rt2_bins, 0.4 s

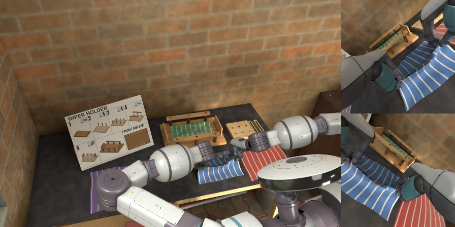R 646 -128 54, 1 0 -100, 100 1 1, 0, tips 22 56 150, 31 73 155, 6 73 152. L 669 61 51, 1 1 -100, -96 27 0, 0, tips 20 -38 152, 26 -57 153, 6 -56 152. Base. Camera -265 565 1261, 73 -26 -63, -35 -94 -1

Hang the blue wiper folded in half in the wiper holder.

0 128 128 127 128 128 128 255 128 129 128 128 127 128 128 127 127 128 128 126 128 128 128 255 128 128 128 128 128 128 128 128 128 128 128 128
